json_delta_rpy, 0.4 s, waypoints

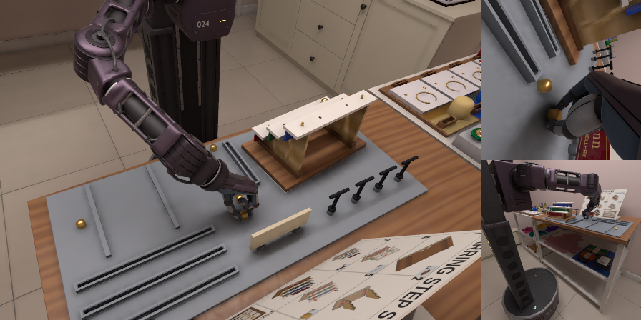R 618 -178 821, 42 0 -91, 1 100 1, 7, tips 13 26 105, 12 55 107, 5 37 62, -8 34 56, -18 33 50. Base. Camera 938 -425 1399, -57 40 -72, 51 86 8

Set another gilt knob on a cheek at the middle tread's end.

{"arm": {"position": {"x": 0.0, "y": -0.5, "z": 33.1}, "rotation": {"roll": -0.3, "pitch": 0.2, "yaw": -0.1}, "grip": 0.00, "thumb": {"thumb_x": 1.6, "thumb_y": 11.4, "thumb_z": -4.3}, "index": {"index_x": 2.5, "index_y": -15.4, "index_z": -4.6}, "middle": {"middle_x": 0.0, "middle_y": 0.0, "middle_z": -1.9}, "ring": {"ring_x": 0.0, "ring_y": 0.0, "ring_z": -2.0}, "little": {"little_x": 0.0, "little_y": 0.0, "little_z": -2.0}}, "base": {"forward": 0.0, "left": -0.1, "turn_left": 0.0}}
